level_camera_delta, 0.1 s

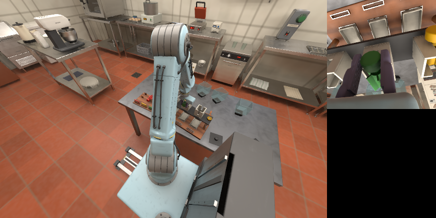R 134 566 532, 1 100 0, -77 1 64, 30. Base. Camera 777, 0 76 65, 100 0 0

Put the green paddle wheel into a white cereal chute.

R501512500500500500470 B500500500
